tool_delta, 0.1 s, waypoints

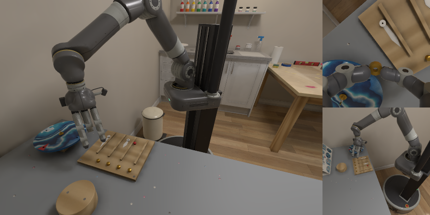R -302 392 505, 1 100 1, 55 0 -84, 14, tips 0 -21 158, 30 111 167, 0 16 160, -30 110 168. Base. Camera 486, 1 50 86, 100 -1 0

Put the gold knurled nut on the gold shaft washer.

R451466500501501435486t500503498i500500500m500497499r500500500 B501500500
